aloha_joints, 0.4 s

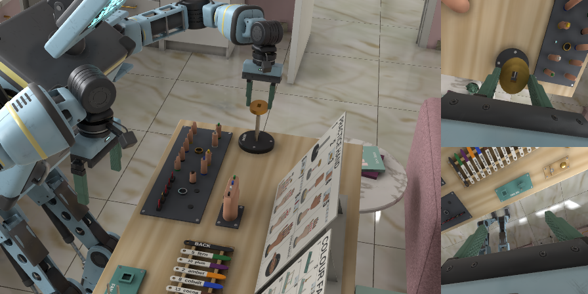R joints 152 63 -88 113 -63 112 -125, 400 -321 311, 0 0 -100, 0 -100 0, 110. L joints 122 73 -86 103 102 -88 -49, 484 391 137, 4 -21 -98, -98 -18 0, 52. Torso joints 372. Base. Camera 1004 -1190 1100, -31 77 -56, 92 39 3
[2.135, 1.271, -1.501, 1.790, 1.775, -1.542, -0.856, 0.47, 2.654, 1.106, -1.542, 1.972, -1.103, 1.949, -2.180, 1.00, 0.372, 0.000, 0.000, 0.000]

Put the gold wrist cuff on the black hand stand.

[2.119, 1.273, -1.505, 1.791, 1.766, -1.524, -0.860, 0.38, 2.654, 1.106, -1.542, 1.972, -1.103, 1.949, -2.180, 1.00, 0.372, 0.000, 0.000, 0.000]
